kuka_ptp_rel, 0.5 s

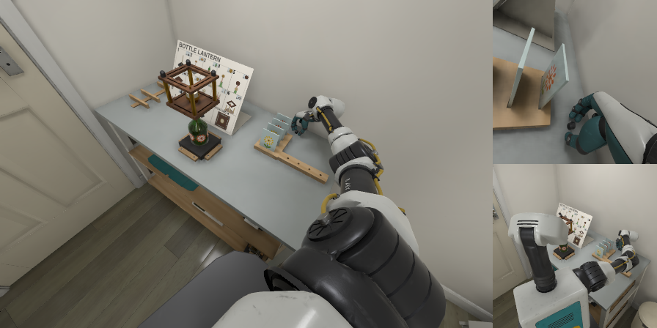R joints 27 63 50 73 -54 -26, 427 -737 737, 0 0 -100, 97 -25 0, 26, tips 15 26 124, 23 67 125, 6 67 125, -10 40 66, -21 39 59. Torso joints 225. Base. Head -41 46. Camera 122 -59 1311, 41 -45 -79, -65 -75 9

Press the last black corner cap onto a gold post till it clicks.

PTP_REL {A1 0.18, A2 -0.18, A3 -0.31, A4 -0.08, A5 0.05, A6 -0.27}
GRIP(15.6)
SET_thumb({thumb_x -0.2, thumb_y 5.0, thumb_z 0.0})
SET_index({index_x 0.0, index_y -5.5, index_z 0.7})
SET_middle({middle_x 0.0, middle_y -5.1, middle_z 0.5})
